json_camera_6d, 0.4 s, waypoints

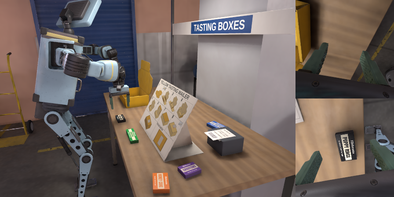R -168 44 1212, 4 95 31, -92 15 -35, 90. L -263 -201 1776, 21 91 36, -31 -29 91, 60. Base. Camera 1326, -4 -95 -31
{"right": {"position": [-0.168, 0.044, 1.212], "rotation": [0.382, 0.273, -0.883, -0.923, 0.152, -0.352], "gripper": 0.090}, "left": {"position": [-0.263, -0.201, 1.776], "rotation": [-0.927, 0.300, -0.224, -0.311, -0.285, 0.907], "gripper": 0.060}, "base": [0.000, 0.000, 0.000]}

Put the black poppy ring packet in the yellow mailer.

{"right": {"position": [-0.172, 0.064, 1.240], "rotation": [0.357, 0.277, -0.892, -0.933, 0.145, -0.329], "gripper": 0.090}, "left": {"position": [-0.263, -0.201, 1.775], "rotation": [-0.927, 0.300, -0.224, -0.311, -0.285, 0.907], "gripper": 0.060}, "base": [0.000, 0.000, 0.000]}
